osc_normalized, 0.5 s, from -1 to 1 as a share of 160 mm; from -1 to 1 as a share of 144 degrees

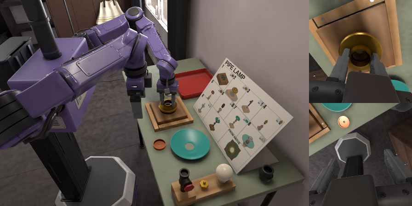R 389 -171 1070, 0 0 -100, 0 -100 0, 94. L 478 107 842, 0 0 -100, 98 -19 0, 44. Base. Camera 491 -720 1545, -7 76 -65, 100 5 -5

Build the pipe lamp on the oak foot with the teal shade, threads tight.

[0.000, 0.000, 0.000, 0.000, 0.000, 0.000, -1.00, 0.001, -0.001, -0.081, 0.000, 0.000, 0.000, 0.20, 0.000, 0.000, 0.000]
